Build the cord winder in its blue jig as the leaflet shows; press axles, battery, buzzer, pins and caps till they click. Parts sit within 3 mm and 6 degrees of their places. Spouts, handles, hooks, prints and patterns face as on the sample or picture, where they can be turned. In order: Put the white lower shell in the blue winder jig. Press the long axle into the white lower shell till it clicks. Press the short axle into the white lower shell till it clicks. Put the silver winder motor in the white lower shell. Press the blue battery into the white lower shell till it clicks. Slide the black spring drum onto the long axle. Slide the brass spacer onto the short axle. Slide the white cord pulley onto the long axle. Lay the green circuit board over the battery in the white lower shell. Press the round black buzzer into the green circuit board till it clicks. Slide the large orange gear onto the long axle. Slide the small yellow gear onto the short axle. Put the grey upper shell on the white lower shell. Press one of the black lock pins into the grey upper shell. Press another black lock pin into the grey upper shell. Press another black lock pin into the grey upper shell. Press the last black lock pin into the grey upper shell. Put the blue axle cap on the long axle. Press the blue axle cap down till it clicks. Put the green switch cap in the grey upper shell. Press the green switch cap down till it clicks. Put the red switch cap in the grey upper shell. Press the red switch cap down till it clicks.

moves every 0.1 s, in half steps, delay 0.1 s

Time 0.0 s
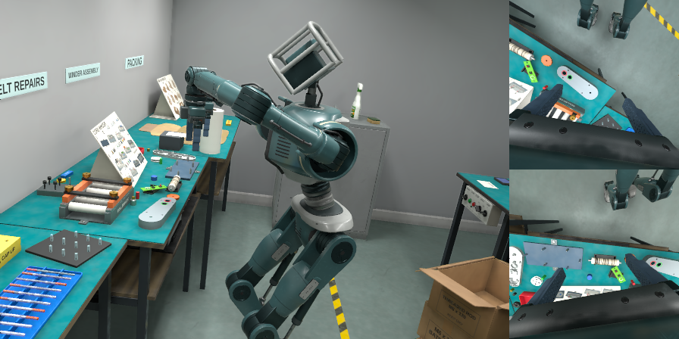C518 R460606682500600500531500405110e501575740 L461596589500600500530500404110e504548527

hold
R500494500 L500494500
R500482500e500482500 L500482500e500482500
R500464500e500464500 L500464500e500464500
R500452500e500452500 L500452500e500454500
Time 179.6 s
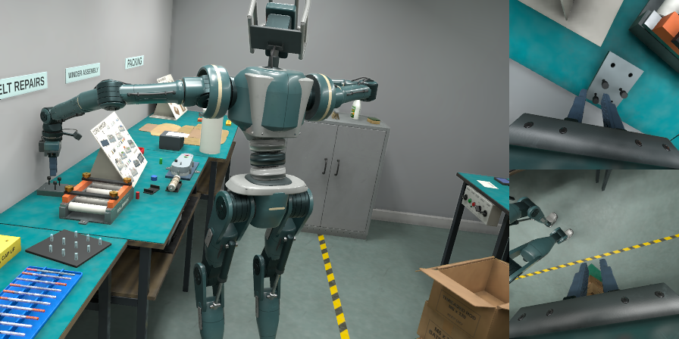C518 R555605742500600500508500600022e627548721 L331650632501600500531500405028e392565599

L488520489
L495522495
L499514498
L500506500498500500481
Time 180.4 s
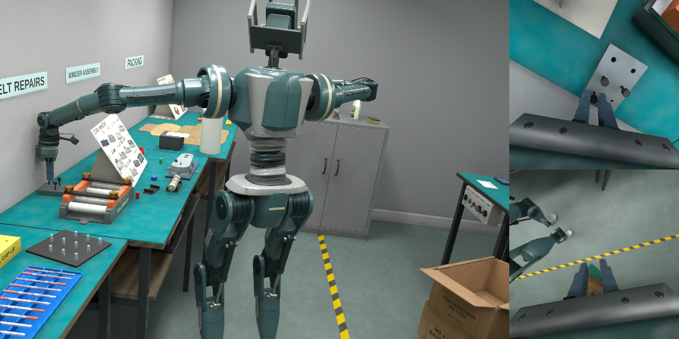C518 R555605742500600500508500600022e627548721 L329654629500600500531500405013e392568602

hold
L500500500500500500496
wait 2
L500476500
L500452500
L500436500
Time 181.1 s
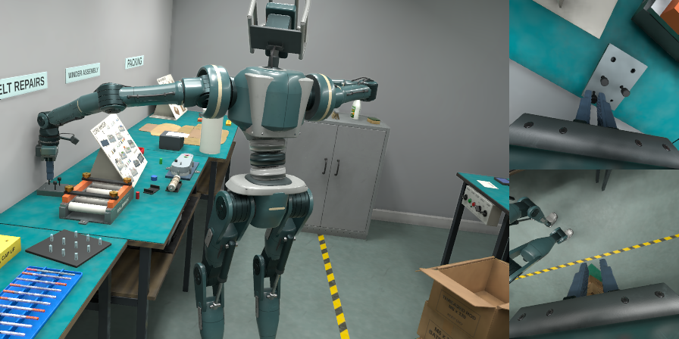C518 R555605742500600500508500600022e627548721 L329652629500600500531500405012e392567601

L501432502
L504434509
L510438519500498498500
L518432535500496498500
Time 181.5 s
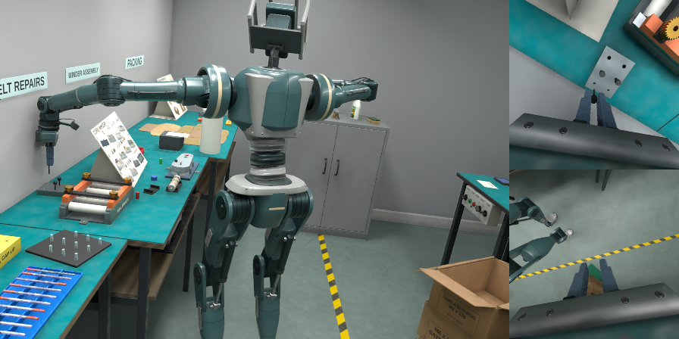C518 R555605742500600501508500600022e627548721 L329638630500600500531500405012e393560596

L527422548500494500500
L533416560500494500500
L536416564500494500500
L539422567500492498500
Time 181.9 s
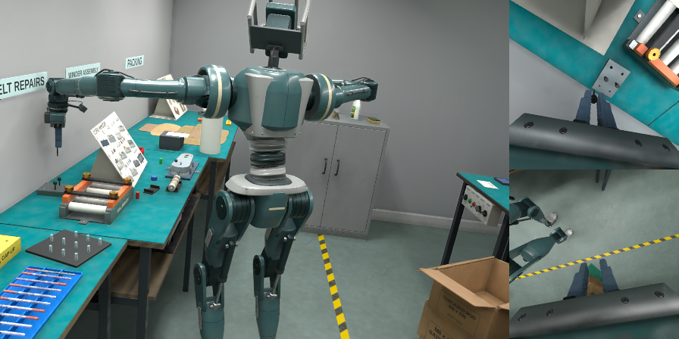C518 R555605742500600501508499600022e627548721 L334622639500600500534500406012e393557594

L539424567500492498500
L541426570500492500500
L544430573500492500500
L550438574500492500500
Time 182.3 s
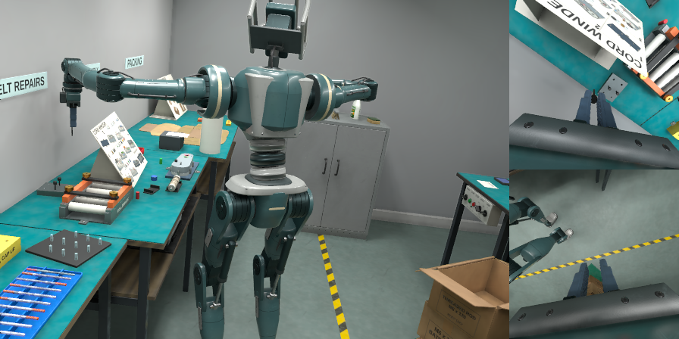C518 R555605742500600501508499600022e627548721 L342605654500600500540500408012e392558597

L555446577500492498500
L561458579500492498500
L564470582500492500500
L569486581500492500500e492508556
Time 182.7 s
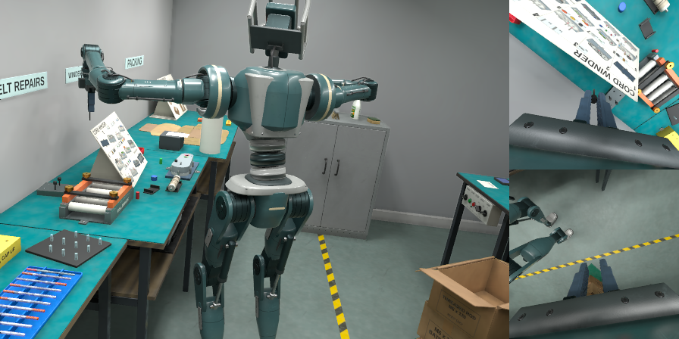C518 R555605742500600501508499600022e627548721 L354593670500600500545500411012e390560607

L573498582500492500500e496506550
L575512578500492500500e498510551
L578520577500492498500
L576530574500492498500e502510550
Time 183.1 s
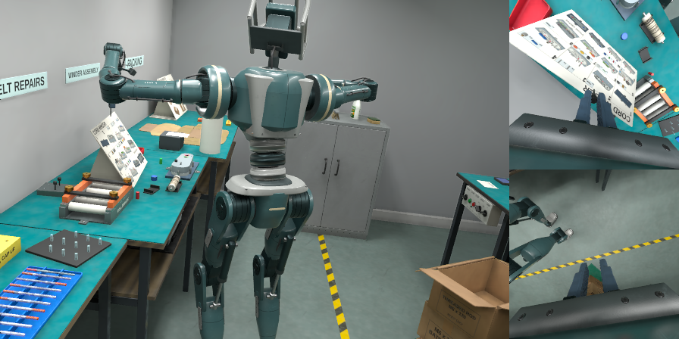C518 R555605742500600501508499600022e627549721 L369592687499600500550500414012e388562619

L575536572500492500500
L575540570502492500500
L576544568500492500500
L574544568500492498500
